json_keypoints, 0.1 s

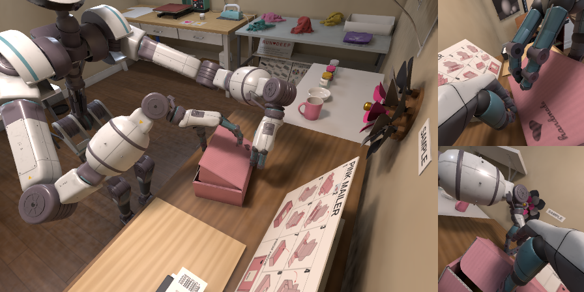R 751 26 155, 33 17 -93, 83 42 37, 115, tips 21 -11 153, 30 125 155, 6 125 155. L 871 64 85, -13 -4 -99, -31 95 1, 0, tips 20 -50 152, 31 -64 154, 6 -63 154. Base. Camera 1099 -491 698, -42 61 -67, 85 53 -6
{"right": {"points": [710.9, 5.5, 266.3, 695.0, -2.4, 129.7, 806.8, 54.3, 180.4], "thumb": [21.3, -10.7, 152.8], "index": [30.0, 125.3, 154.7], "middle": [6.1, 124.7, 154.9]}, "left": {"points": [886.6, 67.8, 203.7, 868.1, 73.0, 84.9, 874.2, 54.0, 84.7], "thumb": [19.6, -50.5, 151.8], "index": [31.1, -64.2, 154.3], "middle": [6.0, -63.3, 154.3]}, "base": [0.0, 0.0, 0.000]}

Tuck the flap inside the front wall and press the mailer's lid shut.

{"right": {"points": [705.8, 1.6, 264.7, 706.7, 1.6, 130.4, 802.2, 50.3, 184.9], "thumb": [21.3, -4.7, 154.8], "index": [30.3, 124.7, 154.4], "middle": [6.2, 124.9, 154.9]}, "left": {"points": [886.4, 67.5, 203.4, 867.7, 72.7, 84.5, 873.9, 53.7, 84.4], "thumb": [20.6, -52.4, 151.7], "index": [31.1, -63.2, 154.3], "middle": [6.1, -63.0, 154.2]}}
